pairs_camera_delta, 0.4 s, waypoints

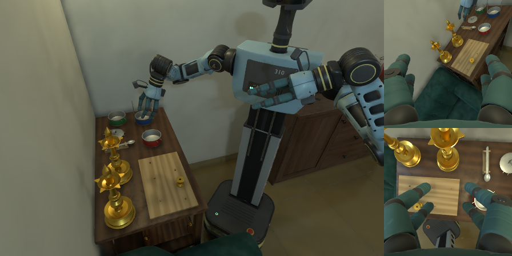R -206 -69 972, -39 84 38, -40 -53 75, 51, tips 19 -34 131, 19 33 131, -19 33 131, -19 -33 131. L 190 -80 604, -82 25 52, 51 -11 85, 112, tips 19 66 131, 19 -66 131, -19 -66 131, -19 66 131. Base. Camera 867, 2 -80 -60

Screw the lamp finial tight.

done
